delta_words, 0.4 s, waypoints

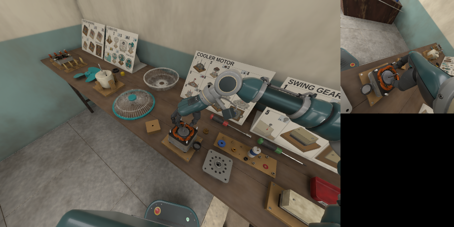R 62 396 282, -1 100 0, -100 -1 2, 38, tips 15 24 124, 23 69 126, 7 85 128, -10 40 66, -21 39 60. Base. Camera 561, 0 76 65, 100 0 0

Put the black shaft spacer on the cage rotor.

R right 1 up 33 tipaway 0 close 7i500500500m500485497r500500499l500500500 B500500501
